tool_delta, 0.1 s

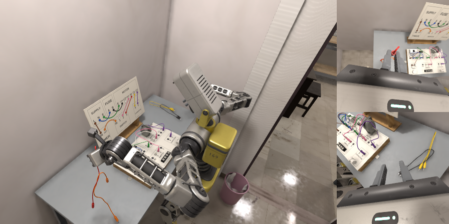R 246 942 1274, -71 66 -26, -35 0 94, 36. L -195 655 505, -50 74 45, 67 0 74, 11. Base. Camera 1960, 8 63 77, 99 -12 0

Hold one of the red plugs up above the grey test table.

R500500500500500500500 L500500500500500500489 B500500500
